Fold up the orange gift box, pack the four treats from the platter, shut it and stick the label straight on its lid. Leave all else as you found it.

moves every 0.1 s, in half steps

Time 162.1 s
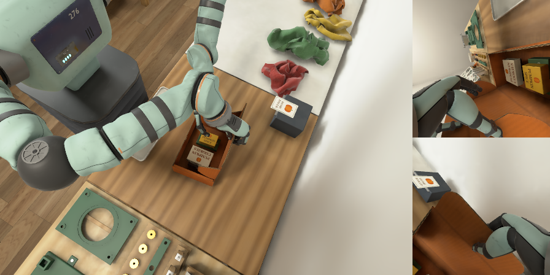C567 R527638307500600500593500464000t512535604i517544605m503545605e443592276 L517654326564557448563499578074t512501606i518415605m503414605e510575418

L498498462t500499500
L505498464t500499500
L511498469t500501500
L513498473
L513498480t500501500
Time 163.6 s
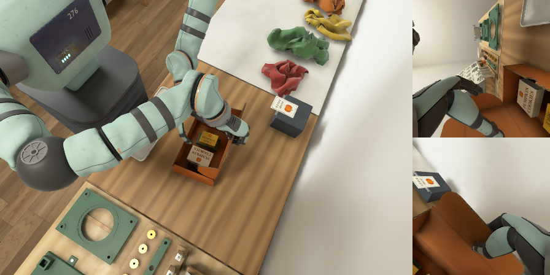C567 R527638307500600500593500464000t512535604i517544604m503545605e443592276 L503655321557569454547518586079t512506605i518415605m503414605e509576409

L504506531488472544500
L506506530488470544500
L505506528489470543500
L503504529489470543500e508530542
L503506529488472544500e507530543
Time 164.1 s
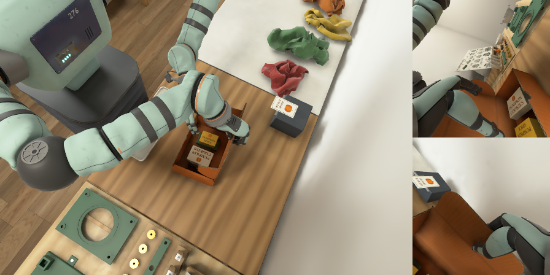C567 R527638307500600500593500464000t512535604i517544605m503545605e443592276 L503657330536584459508540591079t512506605i518415605m503414605e513585422

L505506528487472542500
L503506529489470541500
L504506531489470543500
L504506531488470544500
L506508530488470544500
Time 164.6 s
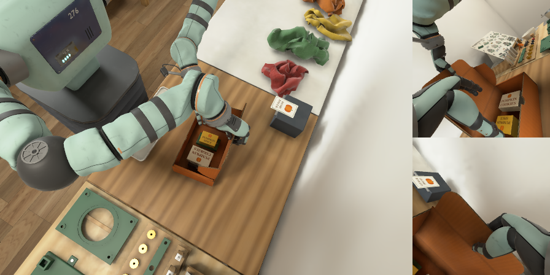C567 R527638307500600500593500464000t512535604i517544605m503545605e443592276 L503660338512589456464545582079t512506605i518415605m503414605e514594435

L506508530488472544500e494524539
L503508529489472541500
L503508529489470541500
L504508531489470543500
L502508532488472544500
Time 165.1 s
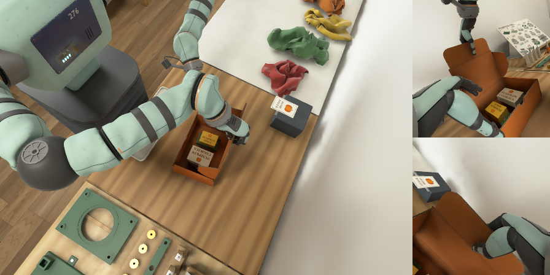C567 R527638307500600500593500464000t512535604i517544605m503545605e443592276 L504662346489584447427530562079t512506605i518415605m503414605e512601446

L502508532488472544500
L504510531489470543500
L505512528489470543500
L512514523489472541500e482532535
L542520502492480529500e490536517
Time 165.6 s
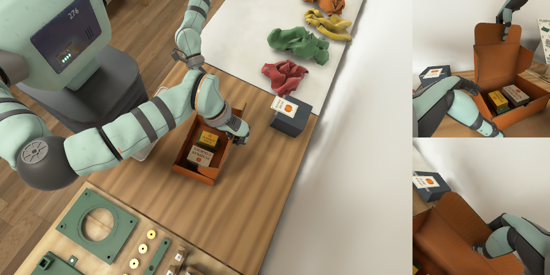C567 R527638307500600500593500464000t512535604i517544605m503545605e443592276 L506665353474569433407501537079t512506605i518415605m503414605e507607457

L570528480496488517500e502534488
L570532461e510536466
L559532454498498501500
L535530464
L511528478
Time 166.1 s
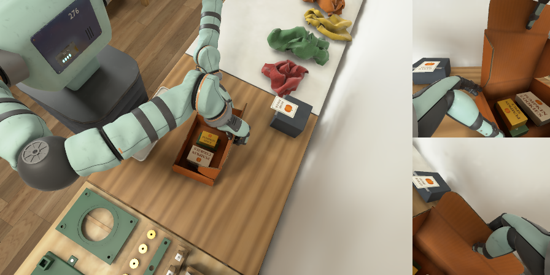C567 R528638307500600500593500464000t512535604i517544605m503545605e443592276 L520674343473567430406496533079t512506605i518415605m503414605e509616450

L500526489
L498524494502500499500
L495524493
Lt496499500i497499500
Lt494499500
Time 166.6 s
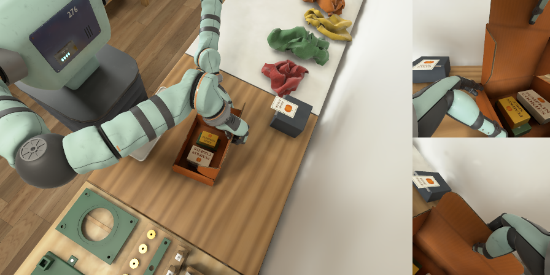C567 R527638308500600499593500463000t511535604i517544604m503545605e443592276 L521676344473566430406497534080t517507604i522415606m503414605e509619449

Lt493499500
R502512499t503519492i500488495m501493497 Lt492498500i495499500
R502508499t501507498i500496499m500498499 Lt491498500
R502502499t500499500i499500500m500501500 Lt494496501m500501500
R502500499t500499500i498501500 Lt496491502i496502501m500503500
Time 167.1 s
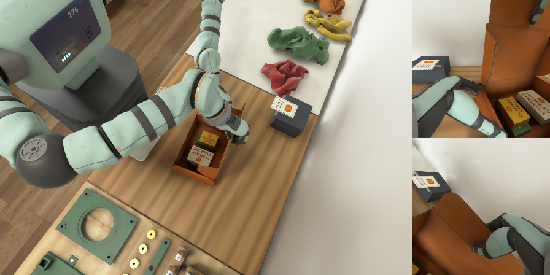C567 R527638308499600500593500464000t511533604i518545605m503546605e443592276 L521676344473566430406497534080t517508604i522416606m503415605e509619449

R500498500500500500500t500499500i499502500m500502500 Lt496487502i496505501m500504500
R492506501497500493500t500499500i500503500m500502500
R485514500494500485500t501495500i500506500m500506500 L493518488
R480516499494498479500t501488500i500512500m500511500 Lt494491502i495506501
R480514504492498475500t501484500i500516500m500514500 Lt493493501i494505501m500499500
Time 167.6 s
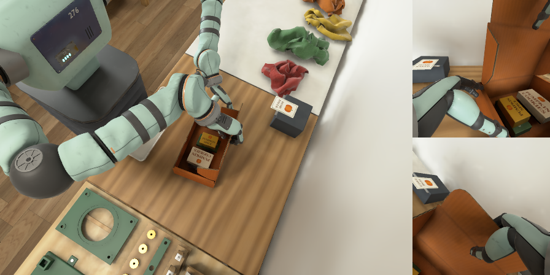C567 R524640309512599495593487465017t512525605i517555605m503555605e440593272 L521677343473566430406497534078t520506605i523414605m503418605e509619449

R483512505489500474500t501481500i500518500m500517500 Lt493495501i494504501m500498500
R484512504489500472500t501481500i500519500m500517500 Lt493496501i494503501
R488510503491500471500t500481500i500522499m500519500 Lt493497501
R491510499491500471500t500482500i500521498m500517500 Li494502500m500499500
R493510499488500470500i501516498m500512500
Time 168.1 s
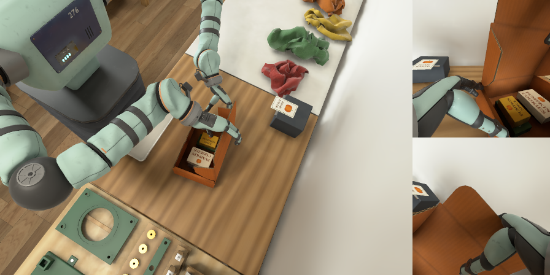C567 R522643310538591485585459468076t512496605i517587604m503582605e437600268 L521677343473566430406497534079t520506605i523414605m503416605e509620449

R495510498488500470500i501512497 Lt493496501i494503501
R497514499490500470500
R499516498489500468500i500502499 Lt493498501i494502501
R500518496486500467500i500498500 Lt493497501i495503501
R502522495486502467500i500496502e499546507 Lt493495501i495504501m500501500
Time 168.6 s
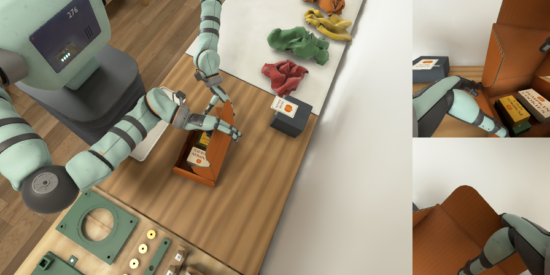C567 R521643310565572475568431474081t512493604i518593602m503585605e435610267 L521677343473566430406497534078t520506605i523414605m503416605e509620449

R504526494486502467500i500495502e500544511
R508528493485500469500i500495502
R510526492485500469500i500495502
R508520493488500470500i499495501 Lt493496501
R506516493489502474500i499495501 Lt493497501i495504501m500499500
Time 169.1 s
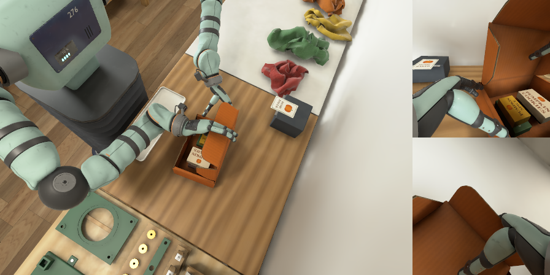C567 R522647310582548469544412483080t512493604i518586605m503585605e434621270 L521677343473566430406497534078t520506605i523414605m503417605e509620449

R506514493490502476500 Li495503501
R506512493491500482500i500498501e505518513 Lt493498501
R506510493493500488500i500498501e506510510
R504506494497502493500i500497501e505508507 Lt493496501i495503501
Ri500497501 Lt493495501i495504501m500501500
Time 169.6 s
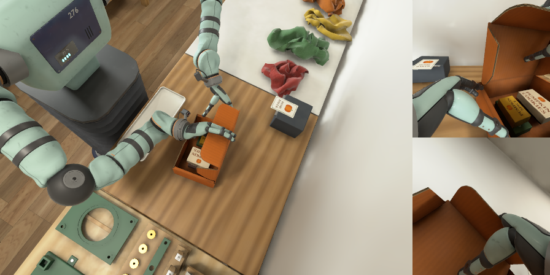C567 R523648309588535467533406488078t513493604i517583606m503585605e435626273 L521677343473566430406497533078t520506605i523414605m503416605e509620449

Lt493494501
hold
R503498497499502503500t500502500i500501500m500498500 Lt493495501
R506478509504502516500t500506501i501500500 Lt493496501i495503501
R508454520511502532500t500514502i500495501m500496500 Lt493497501m500499500
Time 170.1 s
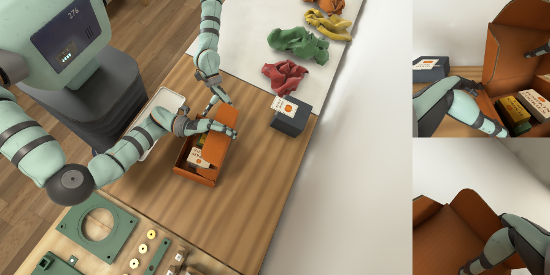C567 R524645311584543468540410485073t513497605i518582606m503584605e436624272 L521677343473566430406497533078t520506605i523414605m503417605e509620449

R506442526515500543500t501520502i500489501m500494500e515438494
R501438523517500547500t500515501i500491501m500494500e515430494
R493442516518500549500t500490498i500506498m500502500e509434494 Lt493495501
R490448506518500549500e504436494 Lt493494501i495503501m500501500
R495448498518500549500e506430498 Li495504501
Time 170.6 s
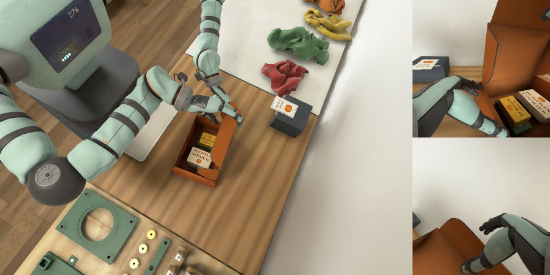C567 R522631317556580478575440472070t513499605i518581606m503582605e438607271 L521677343473566430406497533079t520507605i523415606m503416605e509620449

R506446493518500551500
R521444489520500550500 Lt493495501i495503501
R534452484519500546500 Lt493496501m500499500
R551482482516500539500 Lt493497501i495502501
R562512482511500528500
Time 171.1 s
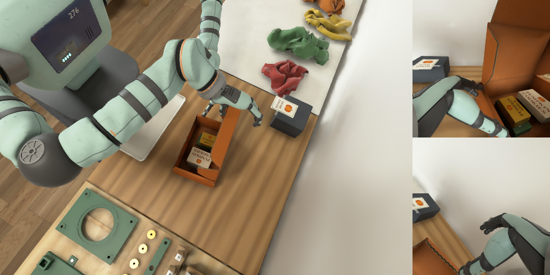C567 R531621314518598493592481466075t513496604i518583605m503583605e443592276 L521677343473566430406497534078t520507605i523415606m503416605e509620449

R542538496507500517500
R512552513503502507500 Lt493495501i495503501m500501500
R486542514501502502500 Lt493493502i495504501
R471526509501500502500 Lt493492502
R471522508503500507500
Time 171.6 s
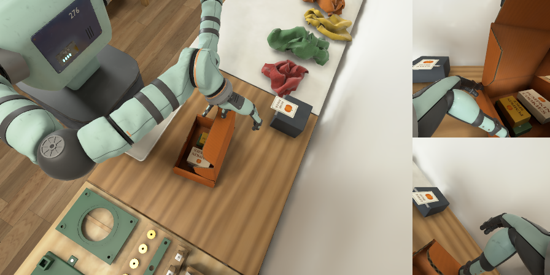C567 R530631317511599495593488465075t513496604i518583605m503583605e446596280 L521677343474566430406497533078t520506605i523414605m503417605e509620449

R474526506505500511500 Lt493494501
R480528504505500513500 Lt493495501i495504501
R484532502507500517500 Lt493496501
R487534501508500519500 Li495503501m500499500
R493532499508500519500 Lt493497501
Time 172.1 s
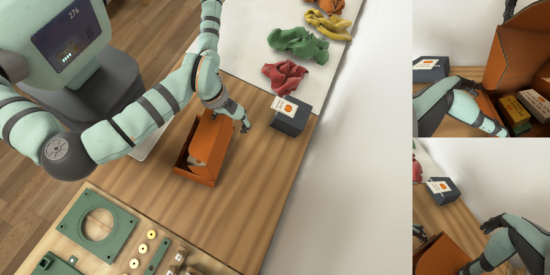C567 R525640319495600502593505465077t513494604i518583605m503583605e446598280 L521677343473566430406497533078t520506605i523414605m503416605e509620449

R499530498508500519500t500501501 Li495502501
R503526497505500517500 Lt493496501i495503501
R504520494503500512500t500505502 Lt493495501i495504501m500501500
R504516494503500507500t500508502 Lt493494501
Rt500510502
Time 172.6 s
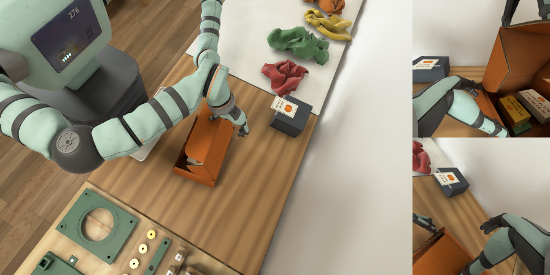C567 R525644320482598506592519465081t512489603i518583605m503583605e449601284 L521677343473566430406497534078t520506605i523414605m503417605e509620449

Rt501512503
Rt501513503 Lt493496501i495504501
Rt501513502 Lt493497501i495503501m500499500
Rt501514502
hold
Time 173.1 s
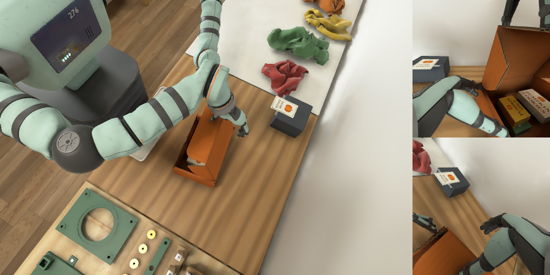C567 R525644320482598506592519465076t512494604i518583605m503583605e449601284 L521677343473566430406497534078t520506605i523414605m503416605e509620449

R494496496498500494500t501512502
R479484502495502489500t501511502 Lt493495501i495504501m500501500
R476482503495502487500
R479488502t501505501 Lt493494501
R486494502498500494500t500502500
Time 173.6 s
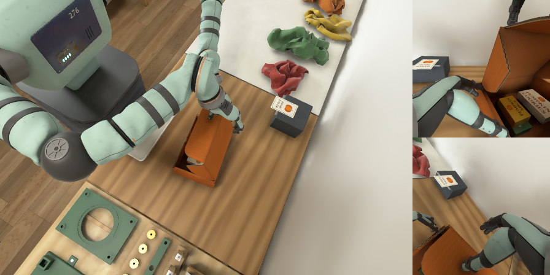C567 R521641321489599504593512464066t514504606i518583605m503583605e446599280 L521677343473566430406497534078t520506605i523414605m503417605e509620449

R492498501498500494500t500499500 Lt493496501
R494504500500500496500t500496499 Li495503501m500499500
R495510498t500495499 Lt493497501i495502501
R497514497500500500500t500494499 Lt493498500
R498516496501500502500t500495499 Lt493496501i495503501
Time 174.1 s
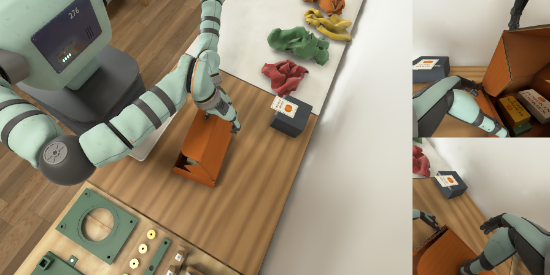C567 R519643321490599503593510464072t513499605i518583605m503583605e445599279 L521677343474566430406497533078t520506605i523415606m503416605e509620449

R501514497501500502500t499496499 Lt493495501i495503501m500501500
Rt499496499 Lt493492502i495505501m500502500
Lt493491502i495506501
Rt500497500 Lt493492502i495505501m500501500
Lt493495501i495504501m500499500
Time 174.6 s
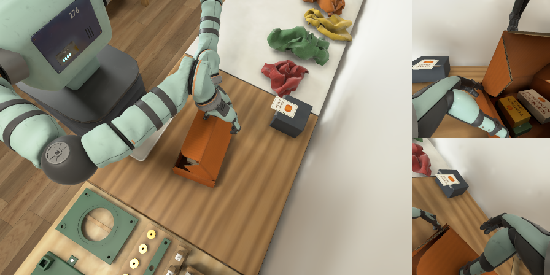C567 R520645321490599504593511464075t513495604i518583605m503583605e446600279 L521677343474566430406498533078t520506605i523414605m503418605e509620449

R497492497 Lt493496501i495503501
R493478499498498496500 Lt493497501m500498500
R491474499498498494500 Lt493498501
R489480500 Li495502500
R489492500499500498500 Lt493496501i495503501
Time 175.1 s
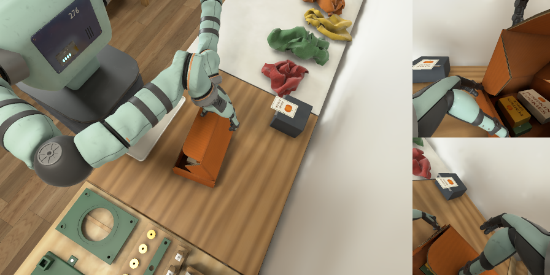C567 R518640322492600502593508465076t513494604i518583605m503583605e445598278 L521677343474566430406498533078t520506605i523414605m503416605e509620449

R492502501t500501500 Lt493495501i495504501m500501500
R496512500
R497520497501500502500
R500524496502500504500 Lt493495501
R507526495502500504500t501502501 Lt493496501i495503501m500499500
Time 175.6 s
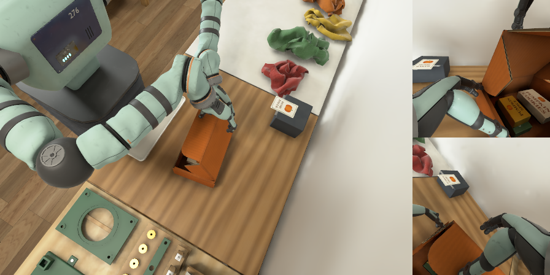C567 R517644322490599503593510465078t512493604i518583605m503583605e444600277 L521677343473566430406497534079t520507605i523414605m503417605e509620449

R510524494502500504500 Lt493497501
R511520491502500504500t501505501 Li495502501
R511518491502500504500t501507502 Lt493496501i495503501
R510514494503500503500t501508502 Lt493494501i495504501m500501500
R509508494t501509502
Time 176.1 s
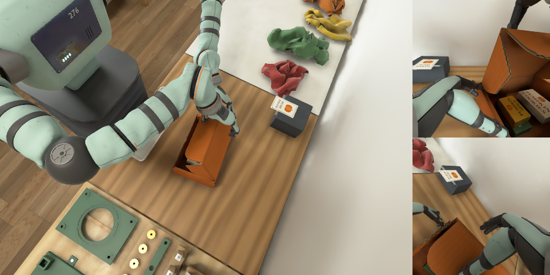C567 R520649321486599505593515465078t512492604i518583605m503583605e446603279 L521677343473566430406497534079t520506605i523414605m503416605e509620449

R504504494500500500500
Rt501508501
Rt501507501 Lt493495501i495504501
Lt493497501i494503501m500499500
Rt501506501
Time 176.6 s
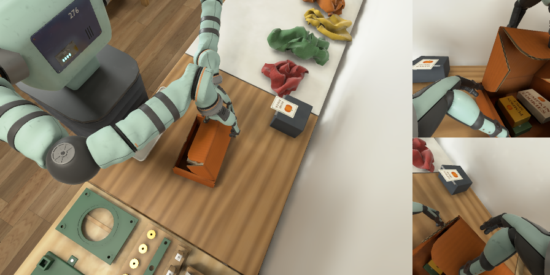C567 R520649321486599505593515465074t513496605i518583605m503583605e446603280 L521677343473566430406497534079t520506605i523414605m503416605e509620449

R501500497t500502500i500496500m500496500
R499500498499500498500t500501500i500490500m500491500
R496500500t500499500i500488500m500488500 Lt493494501i495504501m500501500
R493498499498500496500i500489500m500489500
R493498499t501507501i500502500m500502500
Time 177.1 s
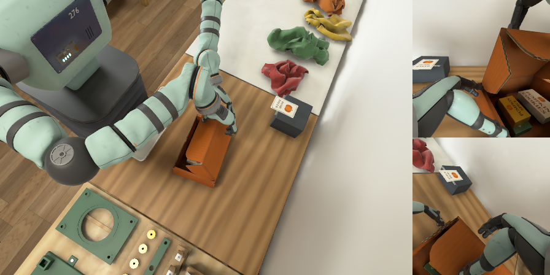C567 R519649322487599504593513466064t512494604i517570605m503570605e446603279 L521677343473566430406497534079t520507605i523414605m503417605e509620449

R494500500498500496500t501511502i500503501m500505500 Lt493495501
R494500500500500494500i500503500 Lt493496501i495503501m500499500
R492498501500500494500t501511501i500497500m500498500 Lt493497501
R492498501497500493500t501509500m500497500 Li495502501
R492500501496500491500 Li495503501
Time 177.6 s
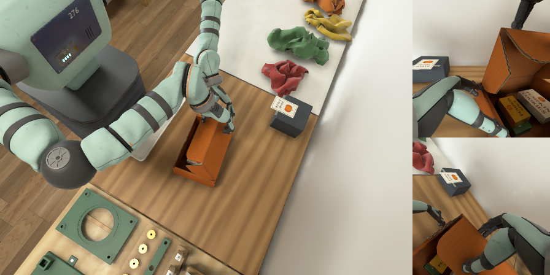C567 R517649323493600502594508466056t512504605i518571606m503573605e444603277 L521677343473566430406497534079t520507605i523414605m503416605e509620449

R492500501496502491500 Lt493494501i495504501m500501500
R490500502496502491500t501505500i500498500m500498500
R487506505497500488500t501505500i500497500m500497500
R479516506494500481500t502505500i500497500 Lt493495501
R471526508489500474500t502506500i500496500m500497500 Lt493496501i495503501m500499500
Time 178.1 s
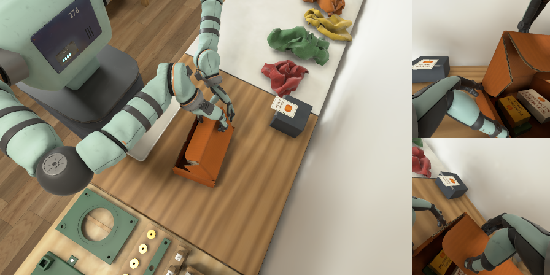C567 R513651324506600497593493465048t511510605i518570606m503571605e442604275 L521677343473566430406497534079t520507605i523414605m503417605e509620449

R469532508489500472500i500495499m500496499 Lt493497501
R471538509491500471500i500493499 Li495502501
R471546509491500473500i500492500 Lt493496501i495503501
R473546507491500473500t501504500i500494500m500496500e492542501 Lt493494501i495504501m500501500
R478540505491500473500 Lt493493501i495504501
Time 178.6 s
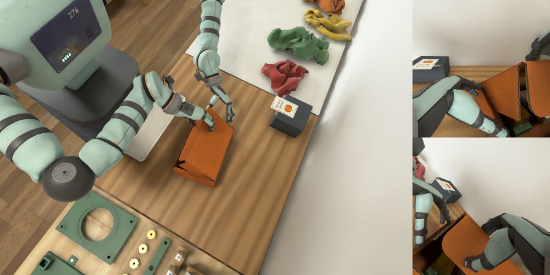C567 R507660327533594487588465467047t512509605i518568605m503569605e440614273 L521677343473566430406497533079t520507605i523414605m503416605e509620449

R482538503491500473500
R484540502490500476500 Lt493494501i495504501
R486538503491500478500 Lt493496501i495503501
R490532502495500483500 Lt493497501m500499500
R493522499497500488500
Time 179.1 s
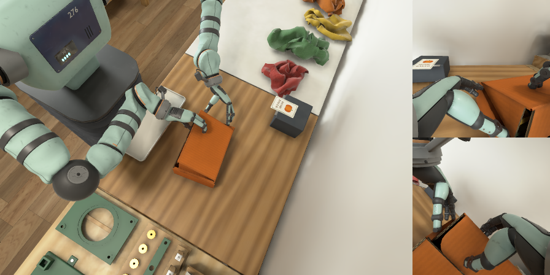C567 R503669328551584481579445471047t512509605i518568605m503569605e437626275 L521677343473566430406497534079t520507605i522414605m503416605e509619449

R497512499497500493500 Lt493498501i495502501
R501506497498500496500 Lt493497501i495503501
Re504494500 Lt493494501i495504501m500501500
Lt493493501i495505501
hold
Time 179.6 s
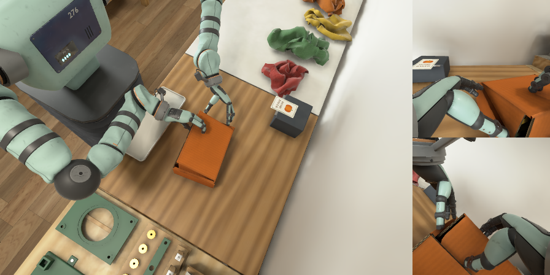C567 R503670328553582480577443472047t512509605i518568605m503569605e437627276 L521677343473566430406497534079t520507604i522414605m503417605e509620449

Lt493494501i495504501
Rt500507499i500496500m500498500 L501498497500500500500t493495501
hold
L498502496
hold
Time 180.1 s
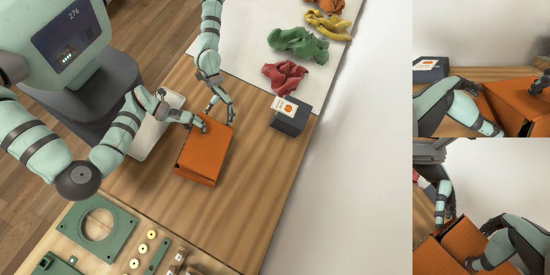C567 R503670328553582480577443472045t512510604i518567605m503568605e437627276 L521676343473566430406497534075t515504605i519416606m503417605e509620449

R499500498
L497498499500500500500
hold
L497498499
hold
L497498499500500500500
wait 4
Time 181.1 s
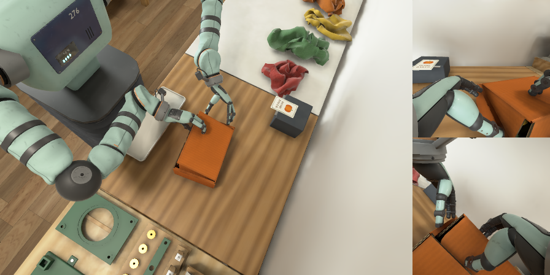C567 R503670328553582480577443472045t512510604i518567605m503568605e437627276 L521676343473565429406497533074t514503605i518416606m503417605e508620450

R496500500509500522500t500503500i500498500m500499500 Li500501500m500499500
R492498501515500543500t500501500i500499500m500499500 Lt499502500i500499500m500498500
R490498502515500543500t500498500i500501500m500501500e508462493 Lt499505499i500496499m500495500
R488502503512500536500t500496500i500502500m500502500e509466494 L497494499502500499500t499506499i500495499m500495500
R487506501511500526500t500496500i500503500m500502500 L494476502504500498500t499506499
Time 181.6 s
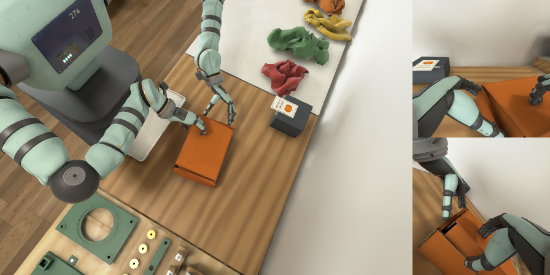C567 R500671329524597490591474466049t512509604i518569605m503571605e438621274 L521675343473566430406497533080t513508604i518413605m503412606e509619450

R487510499506500515500t500496500i500503500m500502500 L493456505
R484516493t500492500i500508500m500507500 L497444510502500499500t500501500
R485520489500500500500t501487500i500513500m500513500 L502444516
R488520486500500494500t501486500i500513500m500518499 L503464512
R490518487499502492500m500515499
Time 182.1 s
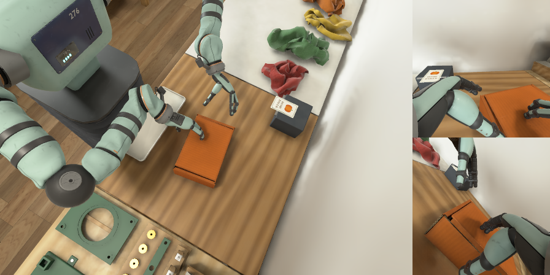C567 R497676327523597491591476466080t512494604i518585605m503588605e436622272 L522664346473567431406497533080t513510604i518413605m503411606e509609453

R494514491498502494500i500504500m500510499
R497510497498500496500m501500500
R496506502m500495501
R494502502499500498500m500493501
R494492500
